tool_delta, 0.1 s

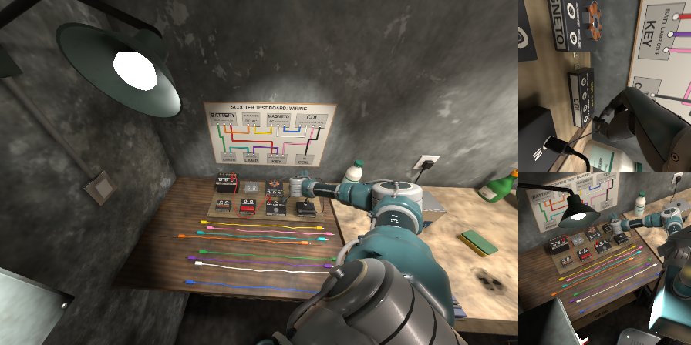R 257 637 619, 74 64 22, -30 1 96, 1, tips 17 35 125, 16 57 126, 6 45 63, -10 43 56, -22 42 51. Base. Camera 717, 0 66 75, 100 0 0

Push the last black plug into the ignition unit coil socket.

R500500500500500500499t501510497i502489496m500500499r500500500l500500500 B500500500
